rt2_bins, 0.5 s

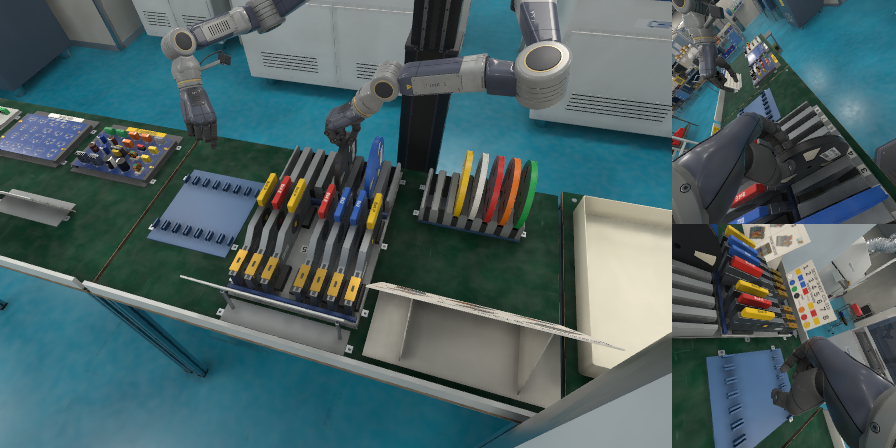R 444 -499 1012, 13 -13 -98, 71 71 0, 16, tips 15 25 124, 15 68 125, 6 43 74, -10 40 66, -21 39 59. L 335 -158 986, 0 0 -100, -1 100 0, 14, tips 15 -32 124, 24 -61 125, 7 -61 125, -10 -43 56, -22 -42 51. Base. Camera 1101 116 1716, -55 -23 -80, -31 95 -7

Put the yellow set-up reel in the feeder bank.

0 128 128 128 128 128 128 214 128 128 128 128 128 128 128 128 128 128 128 128 128 128 128 128 154 165 128 128 128 204 128 129 128 128 127 129 128 127 128 128 129 133 128 129 133 128 128 128
